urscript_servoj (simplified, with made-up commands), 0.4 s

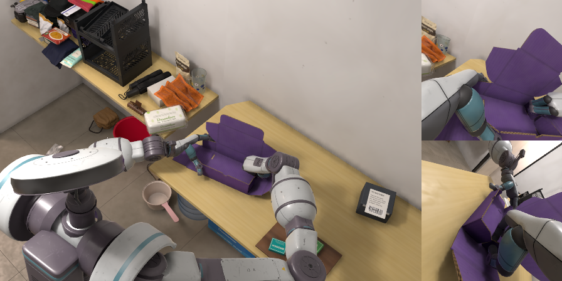R joints 71 45 -72 86 97 -50 -77, 749 -156 926, 38 5 -93, -12 99 0, 0, tips 25 45 133, 28 64 135, 8 56 78. L joints 36 39 -45 106 27 -33 92, 698 38 940, 21 -84 -51, -96 -27 4, 119, tips 20 37 135, 30 -143 145, 6 -145 144. Torso joints 550. Base. Camera -294 -599 2486, 53 34 -77, 57 -82 3
right: servoj([1.2368, 0.7885, -1.2514, 1.5050, 1.6922, -0.8800, -1.3457])
right: rq_move(255)
right: set_thumb([0.025, 0.045, 0.133])
right: set_index([0.028, 0.064, 0.135])
right: set_middle([0.008, 0.056, 0.078])
left: servoj([0.6287, 0.6842, -0.7830, 1.8500, 0.4779, -0.5681, 1.6051])
left: rq_move(0)
left: set_thumb([0.020, 0.037, 0.135])
left: set_index([0.030, -0.143, 0.145])
left: set_middle([0.006, -0.145, 0.144])
set_torso([0.550])
set_base([0.000, 0.000, 0.0000])

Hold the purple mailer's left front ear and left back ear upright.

right: servoj([1.2329, 0.7792, -1.2538, 1.4882, 1.6946, -0.8821, -1.3580])
right: set_thumb([0.028, 0.072, 0.118])
right: set_index([0.033, 0.040, 0.117])
right: set_middle([0.009, 0.056, 0.078])
left: servoj([0.6924, 0.6938, -0.8401, 1.8252, 0.5769, -0.5554, 1.5538])
left: rq_move(1)
left: set_thumb([0.022, 0.036, 0.137])
left: set_index([0.030, -0.142, 0.145])
set_base([0.000, 0.000, -0.0004])
